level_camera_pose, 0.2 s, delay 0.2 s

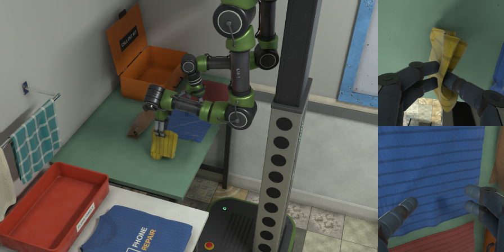R 6 1314 1879, -29 95 11, -89 -31 32, 60, tips 0 -39 146, 12 38 147, -12 38 146. L -100 1268 1621, -1 100 -4, 34 4 94, 0, tips 0 7 141, 12 -10 144, -12 -9 144. Base. Camera 1401, 1 60 80, 100 -1 0
R502828720471595511411469532060t500500500i500500500m500500500 L475817655499600496534504594000t500500500i500500500m500500500 B500500500

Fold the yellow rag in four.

L476820659502600504534495594000t500485492i500514494m500513494
